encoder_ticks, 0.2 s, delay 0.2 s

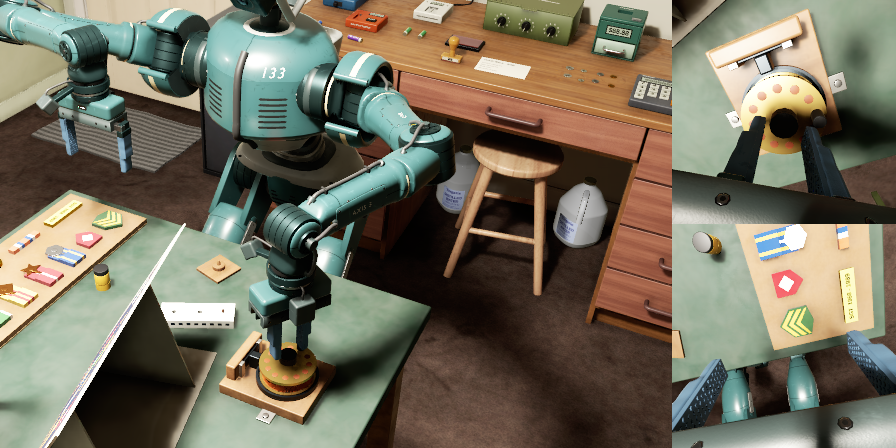R joints 115 42 -91 111 -67 98 -110, 390 -147 961, 0 0 -100, 0 -100 0, 110. L joints 106 43 -107 66 103 -89 78, 571 339 870, 1 0 -100, -84 54 -1, 34. Torso joints 245. Base. Camera 1350 741 1707, -75 -33 -57, -43 90 5
3352,2522,1012,3307,1282,3159,801,110,3251,2538,826,2795,3221,1041,2934,34,245,0,0,2048

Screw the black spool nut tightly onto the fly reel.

3352,2523,1012,3308,1282,3159,801,110,3272,2534,790,2796,3245,1056,3495,34,245,0,0,2048
